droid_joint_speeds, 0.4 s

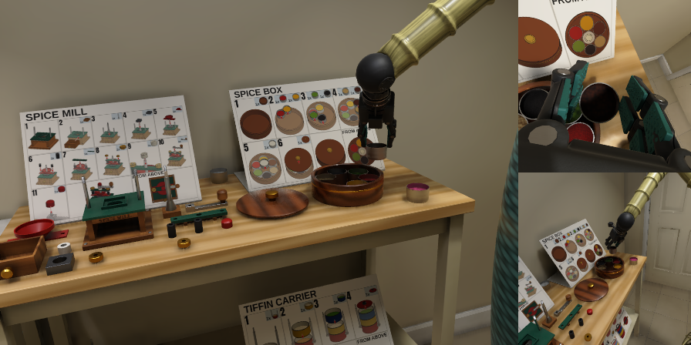R joints 147 37 24 123 80 69 126, 693 -363 137, 37 -51 -77, -82 -57 -2, 52. Torso joints 585. Camera -14 548 426, 77 -56 -31, -61 -79 -7

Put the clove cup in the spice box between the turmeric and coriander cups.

[-0.26, -0.50, 0.33, -0.26, 0.58, 0.29, 0.54, 0.58, 0.000]
